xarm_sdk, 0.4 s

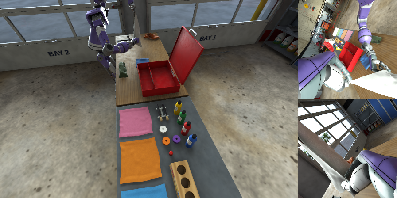R 373 -58 1031, -15 97 -20, 99 15 0, 1, tips 15 35 124, 16 60 125, 6 43 74, -10 40 65. L 407 -3 1307, 42 -8 -90, 20 98 0, 0, tips 10 -46 121, 20 -51 124, 6 -45 63, -10 -43 56. Base. Camera 277 -1669 1734, 10 64 -76, 98 -18 -2
right.set_servo_cartesian([373.0, -57.8, 1030.7, 180.0, -78.2, 98.9])
right.set_gripper_position(13)
right.move_thumb(15.0, 35.2, 123.6)
right.move_index(15.7, 60.0, 124.7)
right.move_middle(6.3, 43.3, 73.9)
right.move_ring(-9.9, 40.0, 65.4)
left.set_servo_cartesian([407.1, -3.3, 1307.2, 179.9, 25.6, 168.5])
left.set_gripper_position(0)
left.move_thumb(10.1, -45.9, 121.2)
left.move_index(19.6, -51.0, 123.8)
left.move_middle(6.4, -44.8, 62.9)
left.move_ring(-10.0, -42.9, 55.9)
base.move(0.0, 0.0, 0.0)

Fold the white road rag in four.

right.set_gripper_position(0)
right.move_thumb(15.0, 39.2, 122.9)
right.move_index(16.3, 57.0, 124.4)
right.move_middle(6.2, 43.3, 72.7)
right.move_ring(-9.9, 40.5, 65.1)
left.set_servo_cartesian([407.1, -3.3, 1307.3, 179.9, 25.6, 168.5])
left.move_thumb(17.6, -57.4, 116.5)
left.move_index(19.5, -38.2, 117.5)
left.move_middle(6.4, -44.3, 63.4)
left.move_ring(-9.9, -42.1, 56.5)
base.move(0.0, -0.1, 0.0)
